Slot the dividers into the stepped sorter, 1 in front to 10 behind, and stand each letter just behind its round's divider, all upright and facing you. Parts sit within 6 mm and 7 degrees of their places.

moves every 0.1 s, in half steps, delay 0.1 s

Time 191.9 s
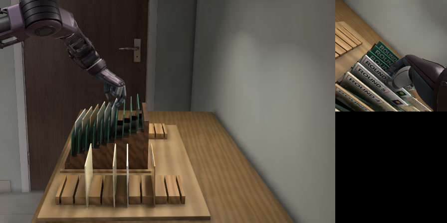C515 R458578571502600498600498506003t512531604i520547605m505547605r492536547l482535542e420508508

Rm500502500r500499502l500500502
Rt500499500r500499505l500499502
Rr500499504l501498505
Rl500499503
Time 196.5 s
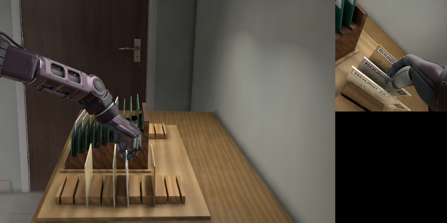C515 R475596505500600500600500510000t512532604i520545605m506544605r492534555l482533550e406526459

R498476502i499495498m499493497l501500498
R498452502r500500498l501500498
R498432502r500500498l500500498
R494410508500500498500m500493496r500500498l500500498
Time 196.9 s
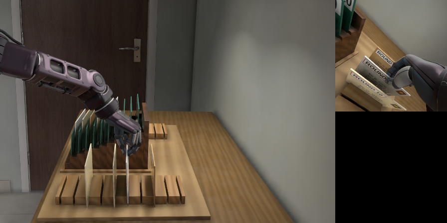C515 R475593505500600500600500510000t512533604i520545605m505544606r492534553l483533548e405524459

R493396514e484450499
R489392523498500498500r500500498l500500498
R486392535498498498500
R482398547498498496500
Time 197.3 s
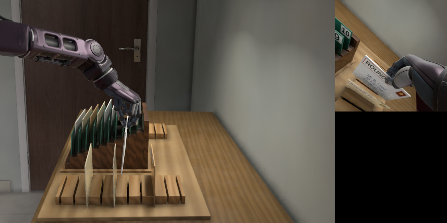C515 R474574506501600500600499510000t512533604i520545605m506544605r492533550l482533545e402515458

R481404557r499501498l500501499
R479414567500500496500
R478422579500498496500e508448546
R480434589e513448557
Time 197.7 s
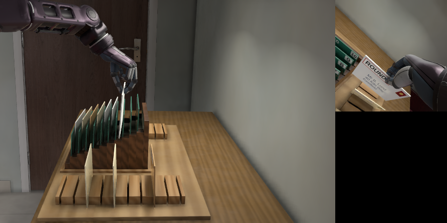C515 R470551518504600499599496511000t512533604i520545605m506544605r492534548l482534544e402505463

R480444597
R483456603
R485466605
R485476609
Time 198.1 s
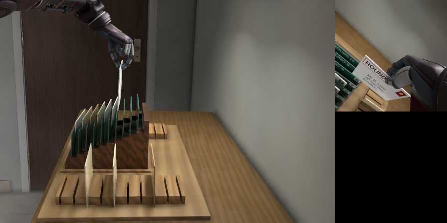C515 R467541534505600498599496511000t512533604i520545605m506544605r491534548l482534544e405496477

R485488611
R487506609e518486591
R489524605
R490542583
